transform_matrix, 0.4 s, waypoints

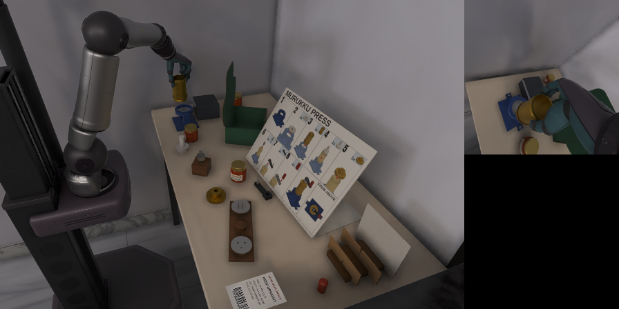R 409 382 214, 0 -1 -100, 80 61 -1, 50, tips 16 13 125, 24 78 125, 6 77 125, -10 43 56, -22 42 51. Base. Camera 213 -826 731, 27 76 -59, 94 -33 1
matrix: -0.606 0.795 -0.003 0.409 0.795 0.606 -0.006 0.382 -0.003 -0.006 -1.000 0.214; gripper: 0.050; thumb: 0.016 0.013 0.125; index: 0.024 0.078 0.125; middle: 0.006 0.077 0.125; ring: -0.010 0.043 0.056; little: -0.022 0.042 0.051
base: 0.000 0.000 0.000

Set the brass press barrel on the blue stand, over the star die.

matrix: -0.840 0.542 -0.004 0.421 0.542 0.840 0.000 0.403 0.003 -0.002 -1.000 0.171; gripper: 0.035; thumb: 0.017 0.036 0.121; index: 0.023 0.066 0.123; middle: 0.006 0.067 0.122; ring: -0.011 0.043 0.056; little: -0.021 0.041 0.051
